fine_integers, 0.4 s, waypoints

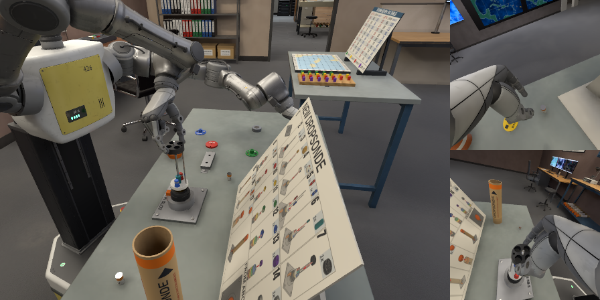R 538 -78 212, 37 -7 -93, -19 -98 0, 31, tips 13 16 134, 16 77 135, 7 49 67, -11 47 60. L 825 226 97, 11 -29 -95, -96 -27 -2, 17, tips 15 -28 134, 17 -74 135, 7 -47 80, -11 -43 71. Base. Camera 933 -574 566, -37 77 -52, 90 43 -1
53765,-7760,21194,30320,-2920,5961,3097,1286,1568,13390,1641,7699,13541,677,4871,6745,-1091,4713,5988,82536,22632,9668,23455,-17798,3967,1688,1475,-2750,13439,1655,-7400,13535,691,-4717,8038,-1085,-4338,7079,0,0,0

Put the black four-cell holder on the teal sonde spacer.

53794,-7718,20638,30327,-2911,5955,1565,1378,3129,13212,1854,6245,13237,679,4825,6723,-1090,4719,5987,82540,22610,9670,23454,-17797,3970,1682,1474,-2699,13435,1643,-7365,13528,685,-4736,8051,-1087,-4336,7088,0,0,0
